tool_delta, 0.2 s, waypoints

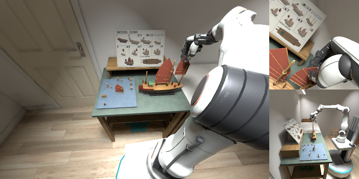R 338 337 591, -2 99 11, -10 -12 99, 0, tips 21 56 176, 33 74 177, 8 73 177, -14 61 80, -29 55 76. Base. Head -8 47. Camera 648, 0 73 68, 100 0 0

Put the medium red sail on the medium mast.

R500499505501500500501t504528488i497487494m500486492r500500499l501501500 B500500500 E500497
